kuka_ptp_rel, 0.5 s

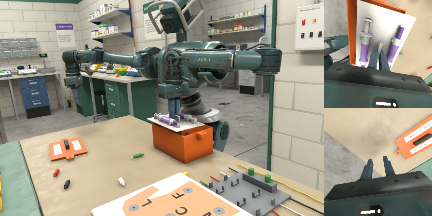R joints 109 53 -103 96 -79 91 -98, 479 -283 168, -1 0 -100, 65 76 -1, 30. L joints 95 67 -87 129 95 -92 -37, 354 242 140, 4 -3 -100, 98 -17 5, 7. Torso joints 383. Base. Camera 971 850 383, -66 -71 -24, -72 69 -7

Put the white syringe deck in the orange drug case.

R: PTP_REL {A1 0.04, A2 0.03, A3 0.01, A4 0.09, A5 0.00, A6 0.02, A7 0.07}
L: PTP_REL {A1 -1.58, A2 4.28, A3 -0.32, A4 4.36, A5 -1.60, A6 1.72, A7 0.08}
L: GRIP(0.0)
